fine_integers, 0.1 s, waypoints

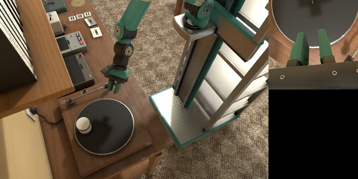R 757 58 1005, 50 44 -75, 65 -76 0, 20. Camera 883 533 1752, -24 -49 -84, -90 43 0
75717,5802,100459,-25505,-9494,-9741,2029

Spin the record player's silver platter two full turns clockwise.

74861,5059,101365,-25540,-9510,-9629,4955
